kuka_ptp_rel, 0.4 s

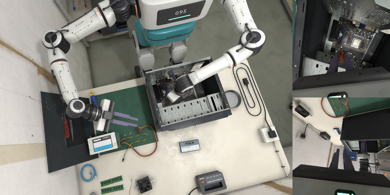R joints 80 77 -80 87 140 -61 -70, 531 -305 1020, 36 77 -53, -91 42 0, 16. L joints 95 0 -108 81 -82 73 -74, 434 -57 849, 0 -1 -100, -45 89 -1, 20. Torso joints 345. Base. Camera 609 -260 1802, -22 5 -97, 25 97 -1

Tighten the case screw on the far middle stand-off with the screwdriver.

R: PTP_REL {A1 0.02, A2 -0.04, A3 -0.01, A4 -0.01, A5 -0.04, A6 0.01, A7 0.05}
L: PTP_REL {A1 -0.84, A2 0.09, A3 0.84, A4 -0.21, A5 -0.88, A6 0.66, A7 -17.99}
L: GRIP(0.0)
